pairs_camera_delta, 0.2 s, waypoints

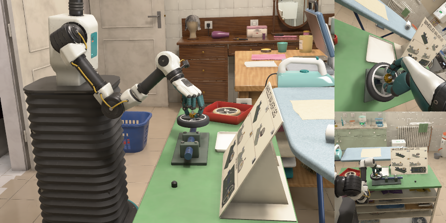R 97 6 1646, 4 96 28, 79 14 -60, 32, tips 15 23 124, 24 70 125, 6 70 125, -10 40 66, -22 39 60. Base. Camera 588, -4 -96 -29

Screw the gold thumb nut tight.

position x=+0 y=+0 z=+0 rotation rx=-0.9 ry=-22.7 rz=-7.0 grip=-7 thumb thumb_x=+0 thumb_y=+3 thumb_z=+0 index index_x=+0 index_y=-5 index_z=+0 middle middle_x=+0 middle_y=-5 middle_z=+0 ring ring_x=+0 ring_y=+0 ring_z=+0 little little_x=+0 little_y=+0 little_z=+0 | base forward=+0 left=+0 turn_left=+0.0
